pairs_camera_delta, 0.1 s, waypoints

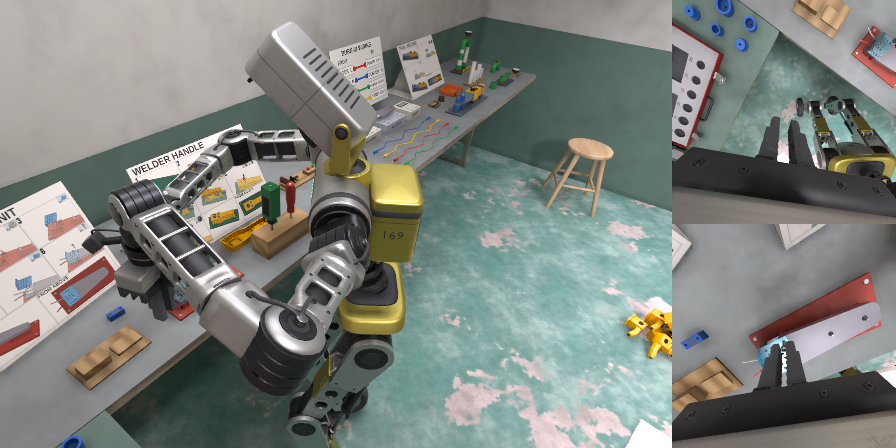R -411 132 1139, -6 80 59, 78 -33 53, 8. L -288 142 733, -6 80 59, 30 -55 78, 13. Base. Camera 883, 6 -80 -59

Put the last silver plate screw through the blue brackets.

R: position x=+0 y=+2 z=+1 rotation rx=+0.1 ry=-0.4 rz=-0.5 grip=-3 | L: position x=+0 y=+0 z=+1 rotation rx=-0.3 ry=+0.6 rz=+0.5 | base forward=+0 left=+0 turn_left=+0.0
